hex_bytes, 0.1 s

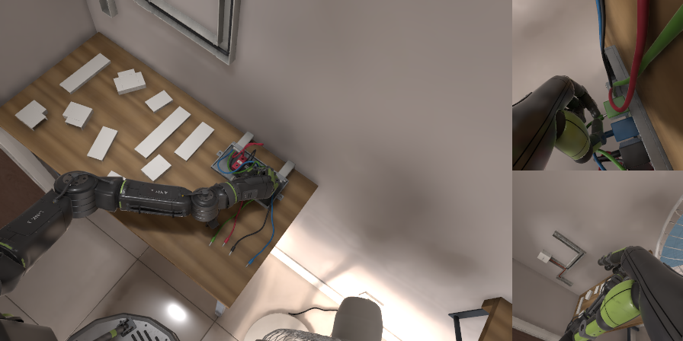R 36 659 -74, -68 1 73, 73 1 68, 96, tips 15 -12 123, 21 106 124, 4 106 125, -13 107 122, -28 104 102. L 139 990 460, 32 33 89, -95 7 31, 0, tips 17 -39 107, 19 -55 109, 7 -45 63, -10 -43 56, -22 -42 50. Base. Camera 1043, 10 90 41, 99 -11 0

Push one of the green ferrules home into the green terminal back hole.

800800800800800800000800800800800800800800800800800800800800800800815804801800800800FFF80C7E57E680C81A7E7800800800800800800800800800800800800
